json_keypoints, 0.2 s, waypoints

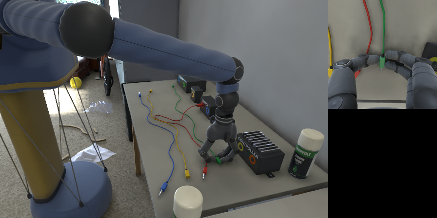R 841 -542 2, 0 0 -100, 99 15 0, 12, tips 0 -18 159, 15 16 160, -15 17 160. Base. Camera 583 -1172 571, 7 88 -47, 100 -7 1
{"arm": {"points": [841.4, -542.3, 122.2, 825.3, -544.7, 2.2, 857.4, -539.8, 2.2], "thumb": [0.0, -18.4, 158.5], "index": [15.2, 16.5, 160.0], "middle": [-15.2, 16.6, 160.0]}, "base": [0.0, 0.0, 0.000]}

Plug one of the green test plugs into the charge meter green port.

{"arm": {"points": [841.4, -542.3, 121.5, 828.9, -544.1, 1.5, 853.7, -540.4, 1.5], "thumb": [0.0, -15.9, 158.5], "index": [15.2, 11.5, 160.0], "middle": [-15.2, 11.6, 160.0]}, "base": [0.0, 0.0, -0.001]}
